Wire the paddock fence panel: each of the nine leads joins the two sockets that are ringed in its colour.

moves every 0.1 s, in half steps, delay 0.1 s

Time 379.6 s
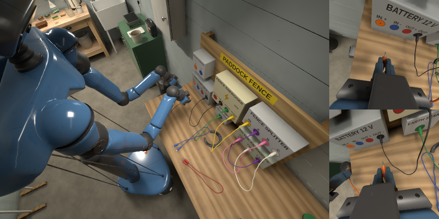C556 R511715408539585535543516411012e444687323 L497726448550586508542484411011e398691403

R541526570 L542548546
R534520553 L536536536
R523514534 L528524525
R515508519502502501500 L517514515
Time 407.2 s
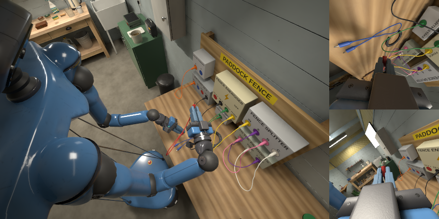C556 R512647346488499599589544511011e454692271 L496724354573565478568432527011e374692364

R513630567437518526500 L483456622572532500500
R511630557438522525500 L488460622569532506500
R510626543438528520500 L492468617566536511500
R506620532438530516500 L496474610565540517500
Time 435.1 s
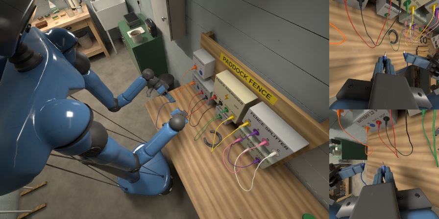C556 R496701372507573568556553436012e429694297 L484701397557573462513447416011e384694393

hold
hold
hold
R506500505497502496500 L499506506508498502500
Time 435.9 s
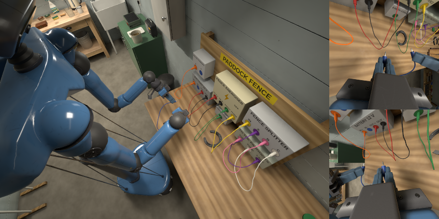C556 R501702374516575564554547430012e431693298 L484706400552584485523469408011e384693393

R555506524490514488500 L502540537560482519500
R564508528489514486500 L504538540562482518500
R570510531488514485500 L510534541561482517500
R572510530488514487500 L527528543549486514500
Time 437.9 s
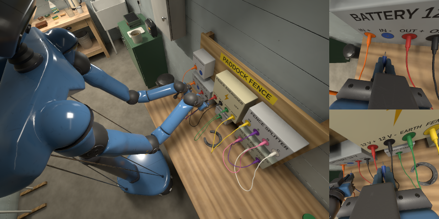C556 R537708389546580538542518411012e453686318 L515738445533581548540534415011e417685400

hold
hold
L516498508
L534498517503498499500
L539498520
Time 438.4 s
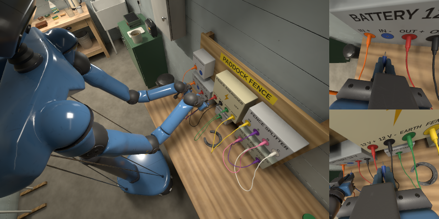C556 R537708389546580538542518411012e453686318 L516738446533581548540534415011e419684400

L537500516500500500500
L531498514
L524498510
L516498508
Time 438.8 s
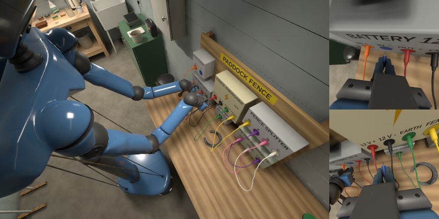C556 R537708389546580538542518411012e453686318 L524738450533581549540535415011e428678403

L514496507
L515496505501502498500
L517496506502502496500
L520494506
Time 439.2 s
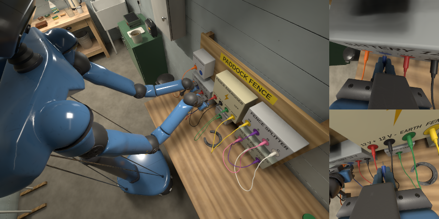C556 R537708389546580538542518411012e453686318 L527738451533581548540535415011e432676404

L521494506502502496500
L525492508501502494500
L527492509502502492500
hold
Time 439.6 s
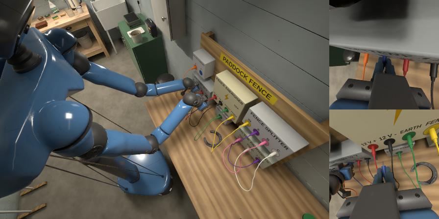C556 R537707389546580538542518411012e452686318 L529738452533581548540535415011e434674405

R505504503
L515494505502502496500
L508496502
L506496501502502496500
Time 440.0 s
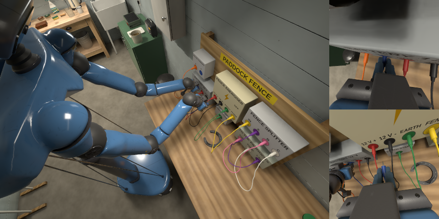C556 R537707389546580538542518411012e452686318 L529738452533581548540535415011e434673405

hold
hold
hold
hold
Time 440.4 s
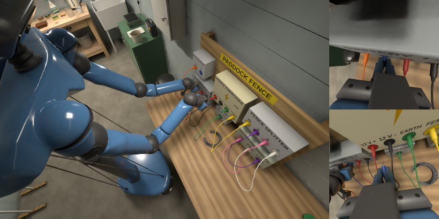C556 R537708389546580538542518411012e453686318 L529738452533581549540535415011e433674405

L502500501500500500500
hold
hold
hold
L500500500
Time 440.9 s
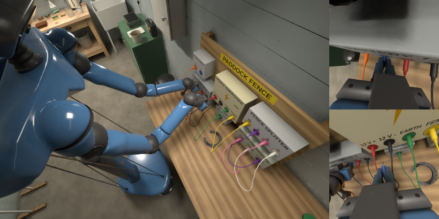C556 R537708389546580538542518411012e453686318 L529738452533581549540535415011e433674405

hold
hold
hold
L500500500500500500519
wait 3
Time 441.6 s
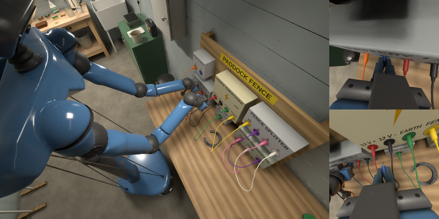C556 R537708389546580538542518411012e453686318 L529738452533581549540535415011e433674405

hold
hold
hold
L499494497
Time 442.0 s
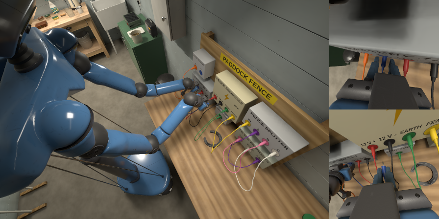C556 R537708389546580538542518411012e453686318 L529738452533581549540535415030e433674405

L498484495501500498500
L490472484
L480460474
L467450463
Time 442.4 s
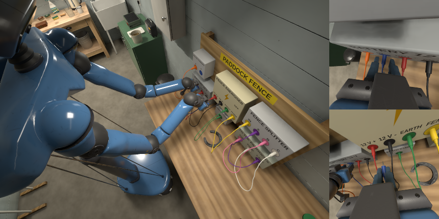C556 R537708390546580538542518411012e453686318 L527733450534580549540535415030e431676404

L459440452
R495496504 L449436450498500499500
R492494512 L440438449496500498500
R484490523501502498500 L430446457492500498500
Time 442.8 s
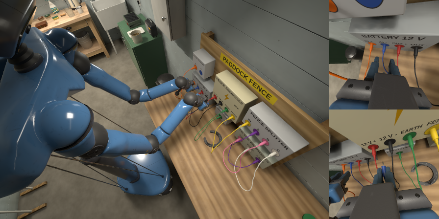C556 R537708390546580538542518411012e453686318 L518720439534581548540534415030e421683399

R476486537 L422454465486500497500
R468480553504500497500 L413460476480498494500
R459474567504498497500 L406464486477498493500
R454470577504496497500 L407472502474500494500
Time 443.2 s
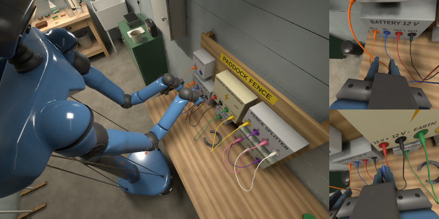C556 R531704399547579539542519411012e452685322 L500710432537584538541522412030e407689396

R453468584505494498500 L410480522475500496500
R455470589505494498500 L418488546477498497500
R459472589503496499500 L425494567479498498500
R465476586499498502500 L429498578481498497500
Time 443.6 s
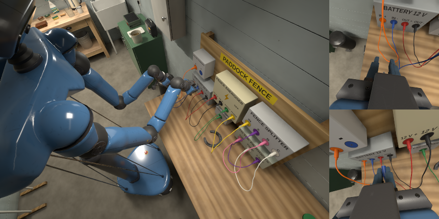C556 R521698418547577543545520413012e451682330 L481706439541588523542504409030e394692397

R473480583 L427496577482498495500
R482482574496502503500 L428492567486500493500
R491486558494504504500 L432488555489500490500
R498490539495504504500 L445488542493500492500
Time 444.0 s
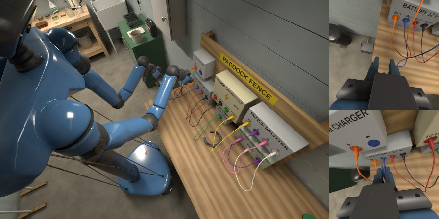C556 R516693437546580539544518412012e453671346 L464705456546588511542489410030e387693400

R503496521496504503500 L462492526496500495500
R504498509 L480496512497500496500
R504500502
hold
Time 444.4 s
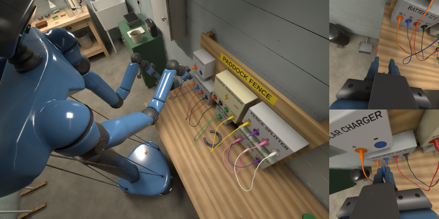C556 R516693440546581537542517411012e454668350 L458703459549587509542485410030e386693401

hold
hold
hold
R521498508
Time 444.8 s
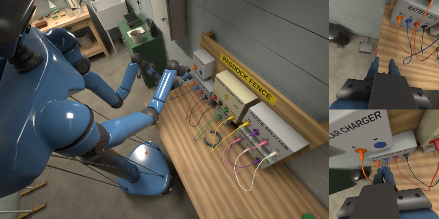C556 R516693440546581537542517411012e454668350 L458703459549587509542486410030e386693401

R541498516
R545498518
R538500517
R527498514500500500500
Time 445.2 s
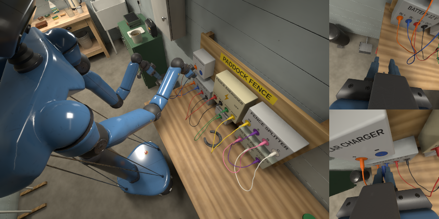C556 R524693443546581537542517411012e458663353 L458703459549587509542486410030e386693401

R519498507
R515498505 L498498499
R511498505
R505498503
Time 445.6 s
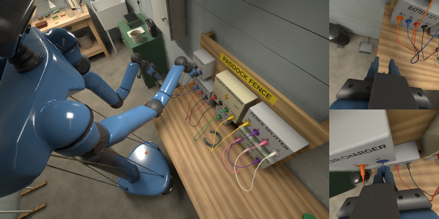C556 R528693445546581537542517411012e461659356 L458703459549587509542486410030e386693401

hold
hold
R508500502
R515500505501500498500
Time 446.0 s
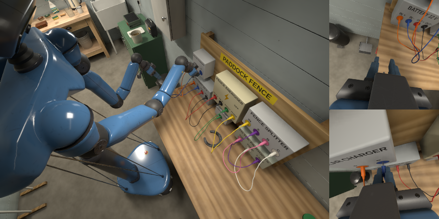C556 R529693445546581537542517411012e461658356 L458703459549587509542486410030e386693401

R521500508
R523500507502502496500
R525498508
R528498507502502496500
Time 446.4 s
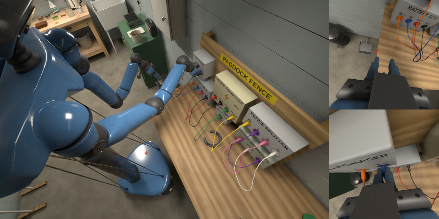C556 R531693447546580537542517411012e463655357 L458703459549587509542486410030e386693401

R528498507
R526498506
R516498504502500496500
R508498502501500498500
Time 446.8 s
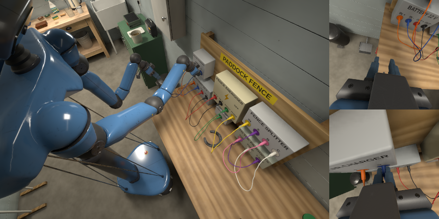C556 R531693447546581537542517411012e464654358 L457703459549587509542486410030e386693401

R506500501
hold
hold
hold
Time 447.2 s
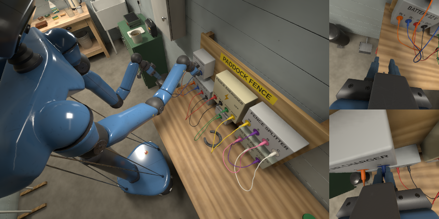C556 R531693447546581537542517411012e463655357 L458703459549587509542486410030e386693401

R502502501500500500500
hold
hold
hold
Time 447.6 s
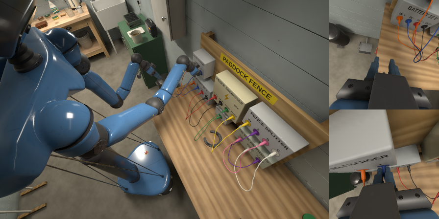C556 R531693447546581537542517411012e463655357 L458703459549587509542486410030e386693401

R500500500
hold
hold
hold
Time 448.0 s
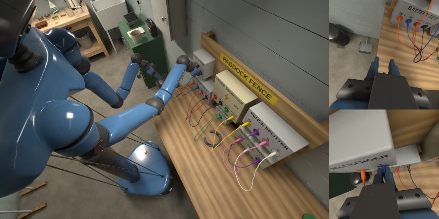C556 R531693447546581537542517411012e463655357 L458703459549587509542486410030e386693401

R500500500500500500519
hold
hold
hold
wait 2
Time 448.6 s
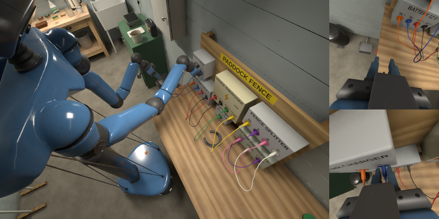C556 R531693447546581537542517411027e463655357 L458703459549587509542486410030e386693401

L500498500500500500540
R497492496 L500500500500500500540
R495484493 L500500500500500500540
R482472486501500498500 L498500499500500500540
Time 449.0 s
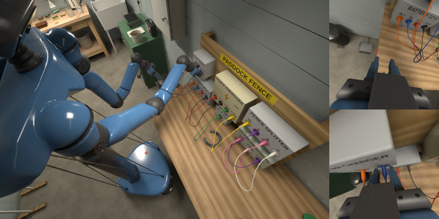C556 R531692446546581537542517411031e463656357 L458703459549587509542486410037e386693401

R467458477504500497500 L498498499500500500540
R456456471506500496500 L498498499500500500528
R450464466510498494540
R448474458513496491540
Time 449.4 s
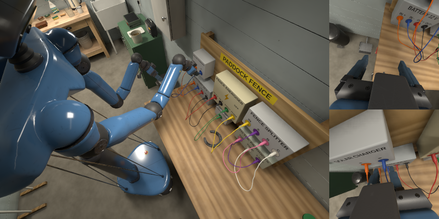C556 R525685442547579539542519411031e459663353 L458703459549587509542486410094e386693401

R446482448516494490540 L501500498
R447490433515494492540
R450498416513494493539
R457506400507496495500
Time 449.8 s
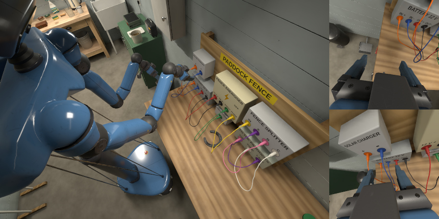C556 R513680430550571549547526416069e450677340 L458703459549587509542485410094e386693401

R463514387502498496500
R474520379498498499500
R484528373493500501500
R491534372489502504500
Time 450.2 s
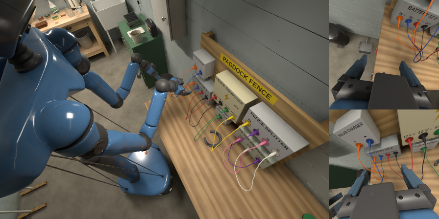C556 R505683407551568553550527418094e441688320 L458703459549587509542485410094e386693401

R498538371488506505500
R504542372487508509500
R511546373483508512500
R512548378482508513500
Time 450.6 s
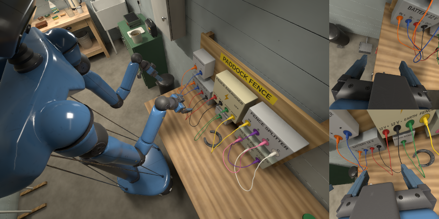C556 R505690379550574546546522414094e432693303 L458703459549587509542486410094e386693401

R514552388480506517500
R514546411482502518500
R510536440488498514500
R506522467493498510500
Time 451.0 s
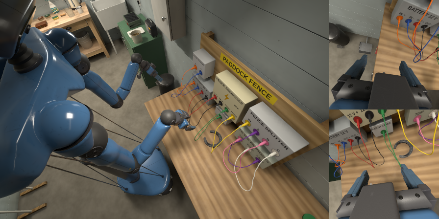C556 R508701354541585533541515410094e427694296 L458703459549587509542486410094e386693401

hold
hold
R500500500
hold
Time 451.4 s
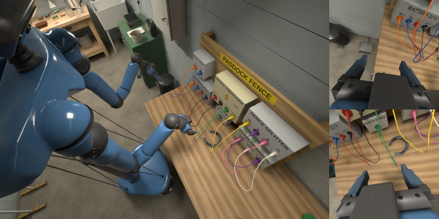C556 R508703351538587532542514410094e428694296 L458703459549587509542486410094e386693401

hold
hold
hold
hold
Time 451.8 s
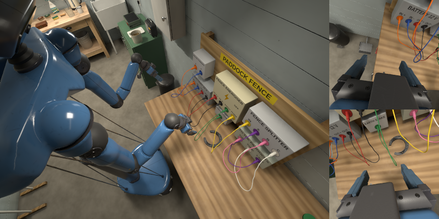C556 R508703351538587531541514410094e428694296 L458703459549587509542486410094e386693401

hold
hold
hold
hold
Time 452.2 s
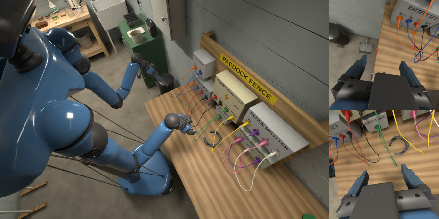C556 R508704351538587531541514410094e428694296 L458703459549587509542486410094e386693401

done
